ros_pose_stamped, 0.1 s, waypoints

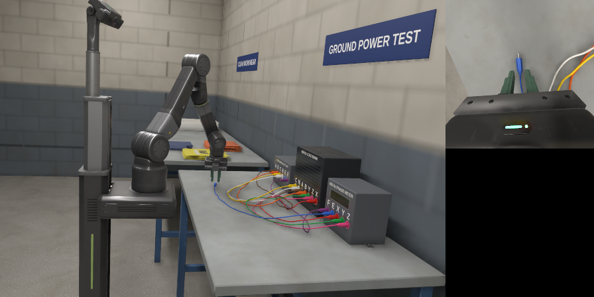R 390 292 883, 7 34 -94, 98 -22 0, 22. Base. Camera 84 -1546 1370, 18 97 -17, 98 -17 7
pose: {position: {x: 0.3898, y: 0.2923, z: 0.8829}, orientation: {x: -0.769, y: -0.615, z: -0.136, w: 0.110}}
gripper: {position: 0.0216}
base: {forward: 0.0000, left: 0.0000, turn_left: 0.000}

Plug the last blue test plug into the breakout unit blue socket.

pose: {position: {x: 0.3923, y: 0.3033, z: 0.8550}, orientation: {x: -0.771, y: -0.613, z: -0.139, w: 0.106}}
base: {forward: 0.0003, left: 0.0000, turn_left: -0.001}
